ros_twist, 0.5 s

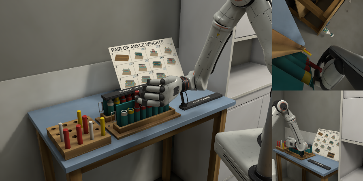R 392 435 946, 31 95 -1, -95 31 1, 2, tips 25 49 154, 26 82 155, 9 64 89, -14 61 79, -31 59 72. Base. Camera -548 593 1357, 91 -16 -38, -18 -98 -1

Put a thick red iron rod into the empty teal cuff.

twist: {linear: {x: 0.001, y: 0.000, z: -0.002}, angular: {x: -0.02, y: -0.01, z: 0.00}}
gripper: {position: 0.000}
thumb: {thumb_x: -0.001, thumb_y: -0.004, thumb_z: 0.003}
index: {index_x: 0.000, index_y: 0.003, index_z: 0.001}
middle: {middle_x: 0.000, middle_y: 0.000, middle_z: 0.000}
ring: {ring_x: 0.000, ring_y: 0.000, ring_z: 0.000}
little: {little_x: 0.000, little_y: 0.000, little_z: 0.000}
cmd_vel: {linear: {x: 0.000, y: 0.000}, angular: {z: 0.000}}
